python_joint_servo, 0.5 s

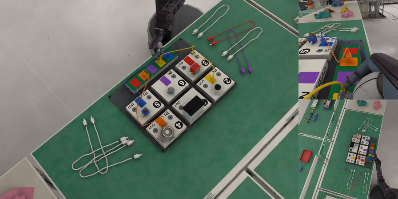R joints -6 26 111 79 5 -52 49, -58 -730 81, 41 -56 -72, -82 -57 -2, 0, tips 13 32 104, 14 48 105, 5 37 61, -8 34 54, -18 33 49. Torso joints 735. Base. Camera 83 -1654 1486, -11 43 -90, 99 13 -5
arm.servo_j([-0.109, 0.452, 1.936, 1.380, 0.083, -0.900, 0.858])
arm.gripper.move(0.000)
arm.move_thumb(0.013, 0.032, 0.104)
arm.move_index(0.014, 0.048, 0.105)
arm.move_middle(0.005, 0.037, 0.061)
arm.move_ring(-0.008, 0.034, 0.054)
arm.move_little(-0.018, 0.033, 0.049)
torso.move(0.735)
base.move(0.000, 0.000, 0.000)

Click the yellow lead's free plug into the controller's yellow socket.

arm.servo_j([-0.112, 0.455, 1.937, 1.337, 0.088, -0.865, 0.854])
arm.move_thumb(0.016, 0.058, 0.091)
arm.move_index(0.019, 0.021, 0.090)
arm.move_middle(0.005, 0.037, 0.056)
arm.move_ring(-0.008, 0.034, 0.050)
arm.move_little(-0.017, 0.034, 0.046)
